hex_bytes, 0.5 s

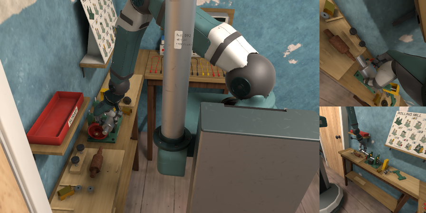R -194 735 911, 24 93 28, -97 21 13, 36, tips 17 22 124, 24 73 125, 6 73 125. Base. Camera 890, 1 58 81, 100 -2 0

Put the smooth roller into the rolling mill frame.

3DE94F6A48EF809770C8C800800800800800800800800800800800800
